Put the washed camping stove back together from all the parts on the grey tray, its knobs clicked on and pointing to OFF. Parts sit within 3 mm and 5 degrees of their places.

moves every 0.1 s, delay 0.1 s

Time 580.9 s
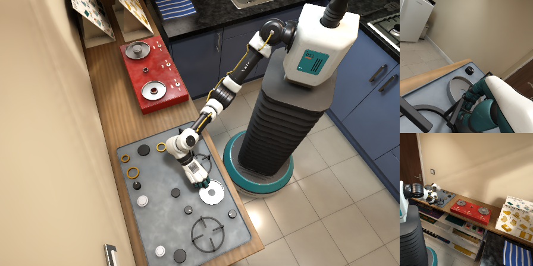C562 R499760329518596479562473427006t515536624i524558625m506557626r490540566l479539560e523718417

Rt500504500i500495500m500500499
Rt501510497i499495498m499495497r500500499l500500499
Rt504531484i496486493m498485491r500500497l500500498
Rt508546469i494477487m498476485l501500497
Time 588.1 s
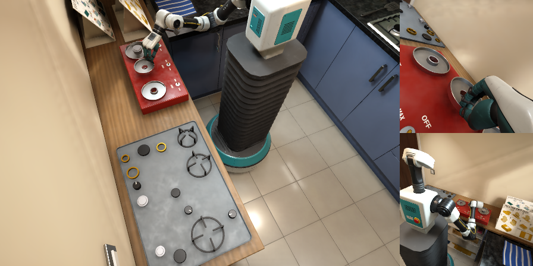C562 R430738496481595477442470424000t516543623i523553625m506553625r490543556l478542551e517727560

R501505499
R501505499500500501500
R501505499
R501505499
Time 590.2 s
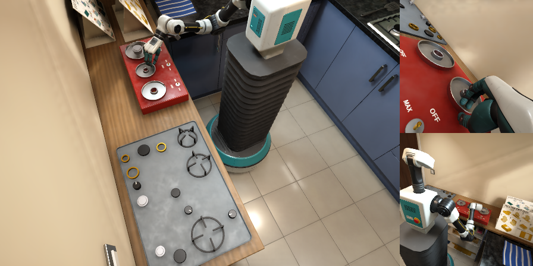C562 R430744496480595477442470424014t515533624i523562625m506562625r490541561l479539557e521730558

R498480493509502493500i500514500m500514500r500500502
R498486490511503490500m500511500r500500502
R498492490511503490500t500496500r500500502
R499497492510503491500r500500502
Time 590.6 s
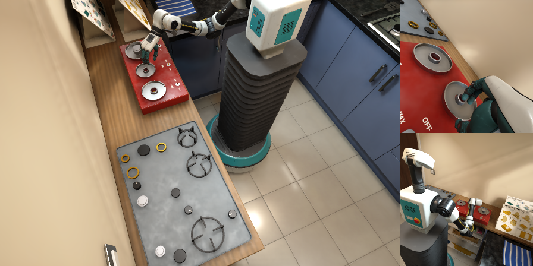C562 R429737494489599488438484423040t515520624i523574625m506575625r490541564l478539559e513730547

R499499494508502493500
R500499496505501495500
hold
hold
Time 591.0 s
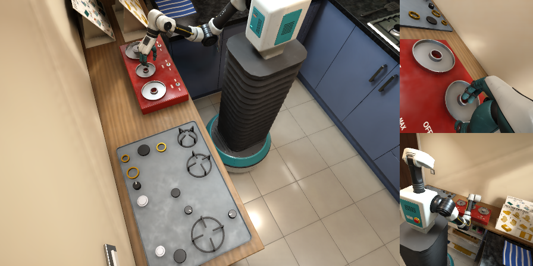C562 R429737492500600500435499424042t515518624i523575625m506575625r490541566l478539559e508729534

hold
hold
B501502502
B502507510
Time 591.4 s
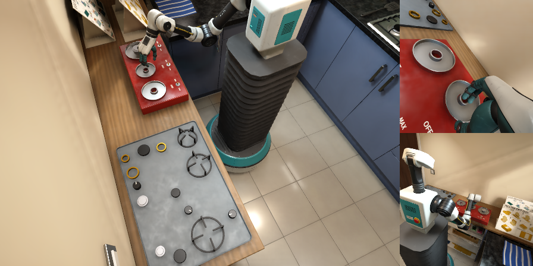C562 R429737492500600500435500424042t515518624i523575625m506575625r490541566l478539559e508729533

B505515521
R502498496 B507523532
B509531542
B511538552
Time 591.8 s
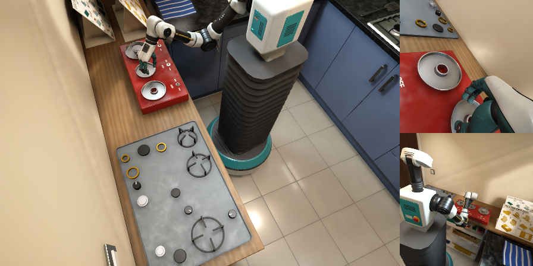C562 R431737474500600500440500420042t515518624i523575625m506575625r490541566l478539559e507729523

B513544561
B514549568
B514553572
B515556576
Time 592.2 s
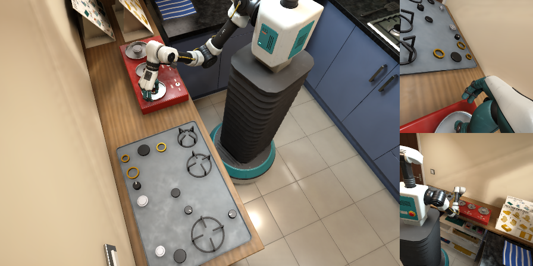C562 R440737427500600500456500410042t515518624i523575625m506575625r490541566l478539559e506729492

B515558580
B516559581
B515559580
B515556577
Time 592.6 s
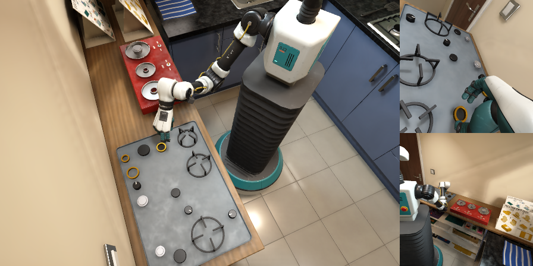C562 R465737372500600500479500402042t515518624i523575625m506575625r490541566l478539559e513729451

B514554574
B513549567
B512544560
B511538553
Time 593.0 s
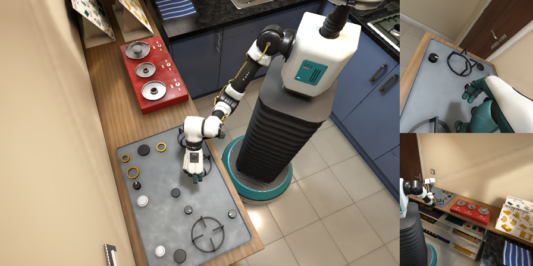C562 R498737329500600500500500400042t515518624i523575625m506575625r490541566l478539559e528729416

B509532544
B508525534
B506517523
B503508512
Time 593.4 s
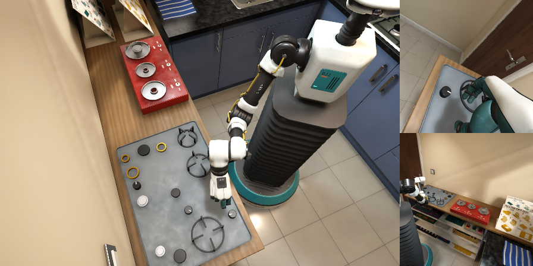C562 R520737308500600500512500401042t515518624i523575625m506575625r490541566l478539559e541729396

hold
hold
hold
hold
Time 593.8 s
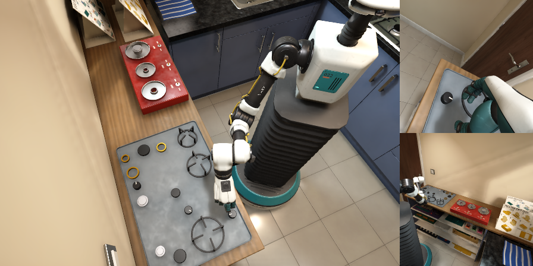C562 R522737307500600500513500401042t515518624i523575625m506575625r490541566l478539559e543729393

hold
hold
hold
hold
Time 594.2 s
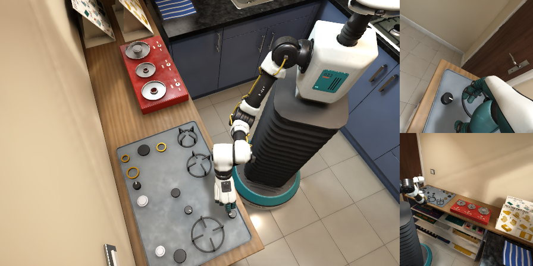C562 R523737306500600500513500401042t515518624i523575625m506575625r490541566l478539559e544729392

R501499500
R504503496500503500500
R508508491500507500500
R513515485500511500500
